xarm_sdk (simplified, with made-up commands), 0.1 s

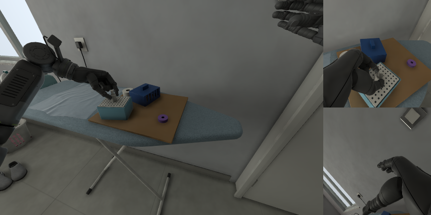R 554 -213 1202, 31 94 11, 88 -33 35, 96, tips 15 -12 123, 21 106 124, 4 106 125, -13 107 122, -28 104 102. L 634 228 974, -31 -59 -75, -88 47 -1, 6, tips 15 -33 124, 16 -62 125, 7 -45 62, -10 -43 56, -22 -42 51. Camera 251 8 1177, 83 8 -55, 8 -100 -2
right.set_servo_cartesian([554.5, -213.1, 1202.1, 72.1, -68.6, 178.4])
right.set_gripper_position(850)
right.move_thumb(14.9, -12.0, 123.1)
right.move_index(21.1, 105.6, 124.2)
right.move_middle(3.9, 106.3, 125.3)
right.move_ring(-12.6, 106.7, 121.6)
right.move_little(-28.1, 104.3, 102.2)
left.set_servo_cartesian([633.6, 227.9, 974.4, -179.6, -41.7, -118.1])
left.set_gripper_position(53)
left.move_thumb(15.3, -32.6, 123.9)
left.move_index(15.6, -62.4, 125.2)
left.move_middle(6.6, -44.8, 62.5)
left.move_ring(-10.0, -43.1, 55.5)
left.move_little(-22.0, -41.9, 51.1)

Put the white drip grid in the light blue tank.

right.set_servo_cartesian([554.6, -213.0, 1202.0, 72.1, -68.6, 178.4])
left.set_servo_cartesian([632.8, 227.8, 968.2, -179.6, -41.7, -118.1])
left.set_gripper_position(0)
left.move_thumb(16.3, -43.2, 121.1)
left.move_index(17.6, -50.5, 122.0)
left.move_middle(6.6, -44.8, 62.4)
left.move_ring(-10.2, -43.4, 55.3)
left.move_little(-21.6, -41.9, 51.2)
